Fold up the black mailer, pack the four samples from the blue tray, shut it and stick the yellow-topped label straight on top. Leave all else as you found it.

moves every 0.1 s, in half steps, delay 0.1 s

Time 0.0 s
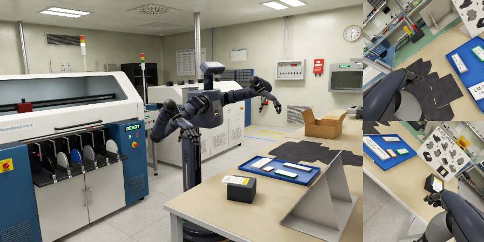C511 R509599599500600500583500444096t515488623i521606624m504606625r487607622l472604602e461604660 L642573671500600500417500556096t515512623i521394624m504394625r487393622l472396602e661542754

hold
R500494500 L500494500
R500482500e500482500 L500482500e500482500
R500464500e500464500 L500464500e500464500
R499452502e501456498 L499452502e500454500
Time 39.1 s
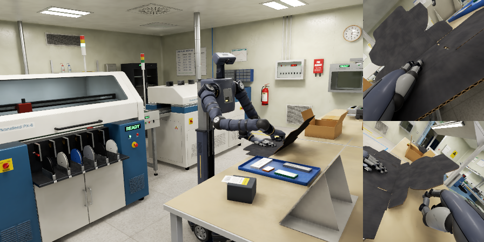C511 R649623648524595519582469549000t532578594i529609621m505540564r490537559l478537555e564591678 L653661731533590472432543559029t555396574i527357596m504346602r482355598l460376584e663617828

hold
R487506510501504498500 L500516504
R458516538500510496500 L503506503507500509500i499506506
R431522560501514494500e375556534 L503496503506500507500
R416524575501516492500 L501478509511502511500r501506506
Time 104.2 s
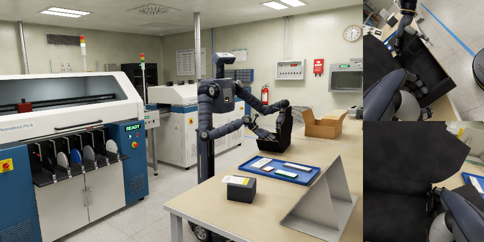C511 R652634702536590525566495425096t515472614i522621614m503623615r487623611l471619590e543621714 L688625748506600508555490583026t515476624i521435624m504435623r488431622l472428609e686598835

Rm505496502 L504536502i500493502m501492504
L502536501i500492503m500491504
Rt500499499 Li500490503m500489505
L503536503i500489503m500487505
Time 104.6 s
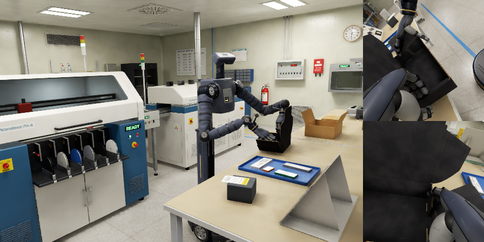C511 R652634702536590525566495425096t515471613i521621614m503623615r487623611l471619590e543621714 L688625747506600507555490583025t515476624i521436624m504436623r488431622l472428609e685599835

Li500487504m500486506
Ri496502498m505496501 Li500486504m500485506
Li500485504m499484506
L505540504i500484503m499483506
L505544504i501483503m499483506
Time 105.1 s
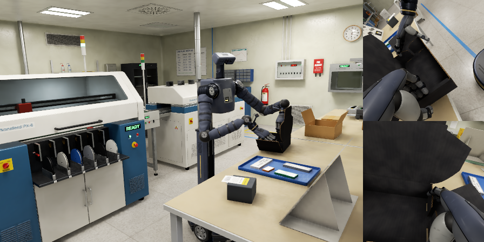C511 R652634702536590525566495425096t515471613i521621614m503623615r487623611l471619590e543621714 L688625748506600507555491583026t515476624i521436625m504435624r488431622l472428609e686599835

Lm499482505
Ri495503498m506496501 L505546504i501482502m499481505
Li501481502m499480505
Li501480502m499480506
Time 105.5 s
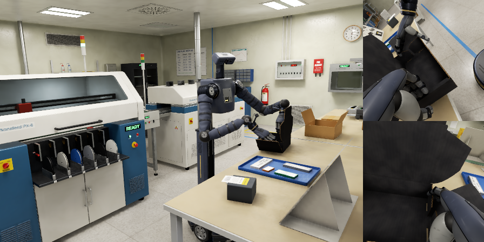C511 R651634702536590526566495425096t515471613i521622614m503623615r487623611l471619591e543621714 L688625748506600507555491583027t515476624i521435625m504434624r488431622l472428609e685599835

Li501480503m498479506
Li501480503
Rm506495502 L502534501i501479502m498479506
L502516501i501479502m498478506
L500496496504498502500i501485501
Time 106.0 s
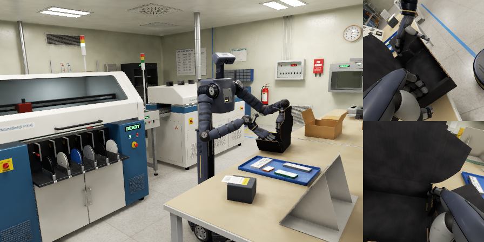C511 R652634702536590526566495425096t515471613i521622614m503623615r487623611l471619591e543621714 L688625748506600507555491583030t515476624i521429626m504432624r488431622l472428609e686598835

L495478491498498506500i500510499
Rm507495501 L493470491493498506500i499516499m500505499
Rt500501500 L495482496i499513499m501515497
L498496499m501516496
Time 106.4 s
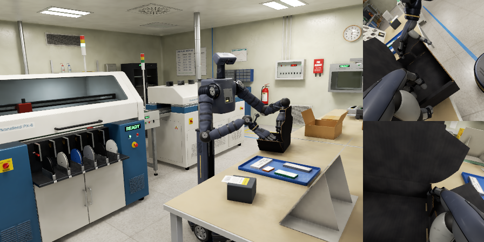C511 R652634701536590525566495425096t515471613i521622614m504623615r487623611l471619591e543621714 L687621746503600506555494584041t515476624i521425626m503415629r488431622l472428609e686598834

Rt500501501m506495502
Rt500501501
L500500500
Rt500501500i494503498
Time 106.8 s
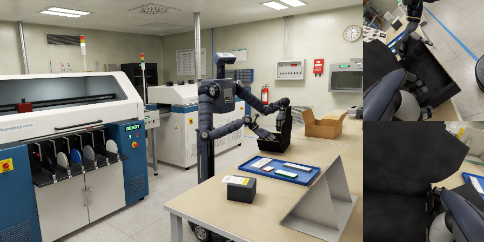C511 R652634702536590525566495425096t515471613i521622614m504623615r487623611l471618591e543621714 L687621746503600505554494584031t515476624i521430626m504430626r488431622l472428609e686598834

Rm506494502 L491498481497498503500
L472496449491494505500
Rt501499499 L462508432489492506500
L466530436490494504500
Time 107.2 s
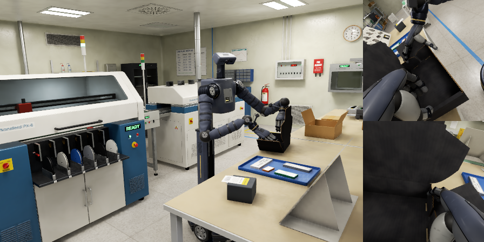C511 R652634702536590525566495425096t514473614i521622614m504623615r487623611l471618591e543621714 L683620739500600501552499585031t515476624i521430626m504430626r488431622l472428609e685599831

L478556456494496504500
L490580478
L499582493498498499500
L501566498
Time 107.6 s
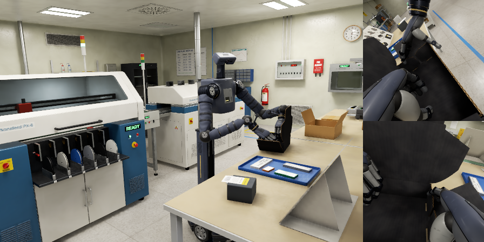C511 R652634702536590525566494425096t513473614i521622614m504623615r487623611l471618591e543621714 L679634731498600498550503587031t515476624i521430626m504430626r488431622l472428609e680605826

R497494501 L501550498501500498500
R494482504 L498542499
R490470502496494500500m506494502 L498526499501500498500
R490462498488486503500i494504497 L499514502
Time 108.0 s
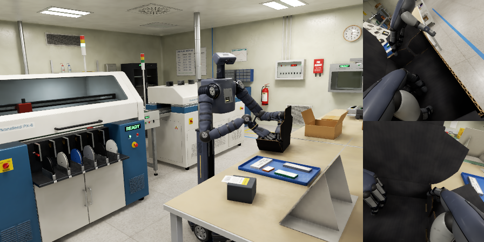C511 R651632702535590525567495425096t513473614i521621615m504622615r487623611l471618591e543621714 L679643730499600498549503587031t516476624i521430626m504430625r488431622l472428609e677607826

R491460490480480507500
R494466484472474510500i501500500m499502500
R494466482469468511500t502499500i502499501m498503499
R493466482469468511500i502499501m498503499
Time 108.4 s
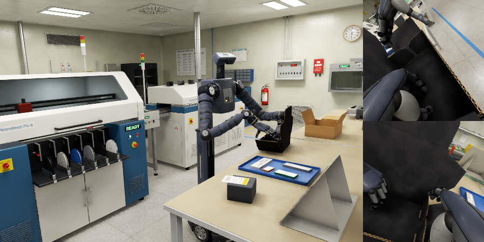C511 R649623700527595514579487440096t513473614i519623613m506620616r487623611l471618591e543617706 L679643730500600498549502587031t515476624i521430626m504431625r488431622l472428609e677607826

R491466481469468511500m498502499 Li500501500
R493466482469468513500 Li500501499
R495474485476476510500 Lt500499501
R499488493490488504500
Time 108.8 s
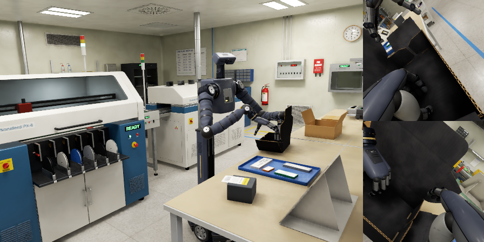C511 R646616695517598496592482464096t515471614i521622614m504622615r487623611l472618591e544609694 L679643730500600498549502587030t515476624i521431625m504431625r488431622l472428609e677607826

hold
Li500499501
hold
Ri501499500 Lt499500500
Rt500504503i501495504m500498502r500499501
Rt501509506i500490507m500493505r500495504l500498502 Lt499501500
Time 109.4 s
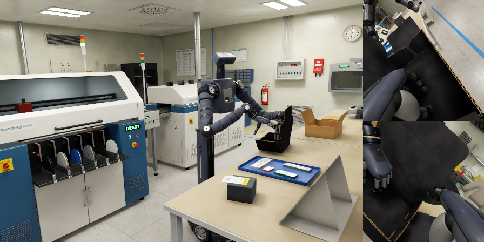C511 R646615695516598494593483467096t515472614i521621614m504622615r487623611l472618591e545608692 L679643730500600499549501587030t515475625i521430626m504431625r488431622l472428609e677607826

Rt500513508i500487508m500488508r500490507l500493506
Rt500512506i500488506m500487507r500492506l499493506
Rt501508504m500491505r500489506l500491507
Rt500504501l500494504
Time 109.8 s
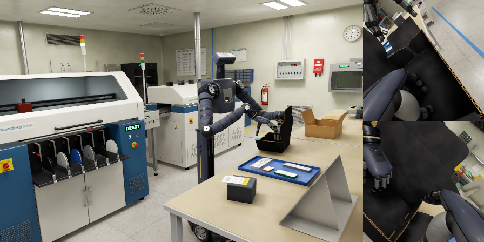C511 R646615695516598494593483467096t515485622i521607623m504609624r487613618l472609599e545608692 L679643730500600499549501587030t515476624i521431626m504431625r488431622l472428609e677607826

hold
Lt498501501
hold
hold
Lt498501500
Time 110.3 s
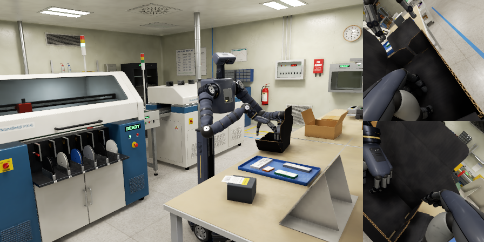C511 R646615695516598494593483467096t515488623i521605624m504606625r488607621l472604602e545608692 L679643730500600499549501587030t515476624i521431626m504431625r488431622l472428609e677607826

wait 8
Lt499501500
hold
hold
hold
hold
hold
Li500500499
hold
hold
hold
Li500500501
hold
hold
hold
hold
hold
R473476482500488504500t500513502i500489502m500494500r500493500l500496502
R451452462507480505500t500519502i500483502m500488500r500487500l501491505e451448451
